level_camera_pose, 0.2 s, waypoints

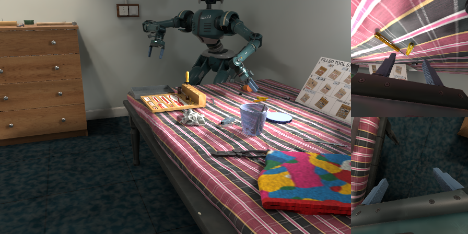R -158 397 2437, -22 94 -25, -75 0 66, 110. L 501 514 1917, 64 73 -23, 34 1 94, 64. Base. Camera 575, 0 34 94, 100 0 0
R461599859478594475425500566110 L625629729564573477534501594064 B500500500

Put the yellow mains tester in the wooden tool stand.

L628631728563573476535501594028
